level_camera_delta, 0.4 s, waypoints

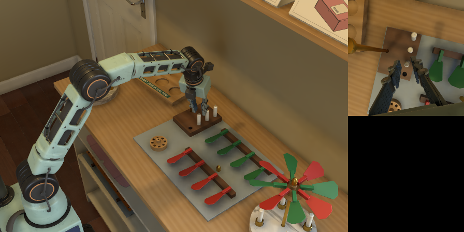R 79 1051 1218, 13 96 26, 90 0 -44, 28. Base. Camera 2019, -1 67 75, 100 2 0

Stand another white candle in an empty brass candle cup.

R499532501 B500500500
